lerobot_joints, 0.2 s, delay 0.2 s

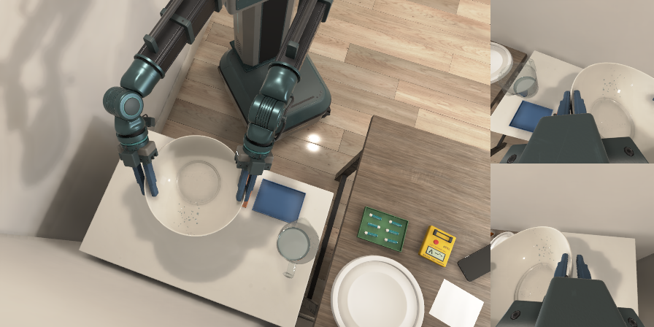R joints 56 92 89 29 -58 -23, 531 -701 293, 64 -20 -74, -56 -78 -27, 16. L joints -49 169 161 -4 -48 31, 645 -495 293, 47 -47 -74, -41 -87 29, 7. Torso joints 802. Camera 785 -556 1203, -23 11 -97, 43 90 0
{"right_j1.pos": 55.7, "right_j2.pos": 91.7, "right_j3.pos": 89.2, "right_j4.pos": 29.2, "right_j5.pos": -58.1, "right_j6.pos": -22.7, "right_grip.pos": 21, "left_j1.pos": -48.9, "left_j2.pos": 169.4, "left_j3.pos": 160.9, "left_j4.pos": -3.7, "left_j5.pos": -48.0, "left_j6.pos": 31.2, "left_grip.pos": 9, "t1.pos": 802.4}

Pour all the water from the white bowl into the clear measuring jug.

{"right_j1.pos": 63.2, "right_j2.pos": 78.2, "right_j3.pos": 75.8, "right_j4.pos": 29.4, "right_j5.pos": -48.9, "right_j6.pos": -18.8, "right_grip.pos": 0, "left_j1.pos": -53.6, "left_j2.pos": 187.2, "left_j3.pos": 179.0, "left_j4.pos": 1.1, "left_j5.pos": -41.3, "left_j6.pos": 21.1, "left_grip.pos": 0, "t1.pos": 802.1}
